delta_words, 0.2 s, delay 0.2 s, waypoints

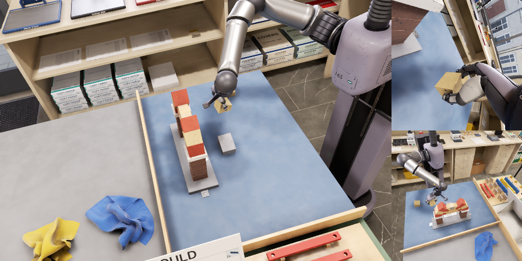R 19 781 856, 19 98 7, -36 0 93, 43, tips 13 11 104, 20 67 105, 5 66 105, -8 35 48. Base. Camera 868, -7 73 68, 100 10 0

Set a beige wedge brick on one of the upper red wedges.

R left 13 up 100 near 23 tipnear 8 ccw 22 tipleft 13 close 15t501523495i499489498m500488497 B500500500
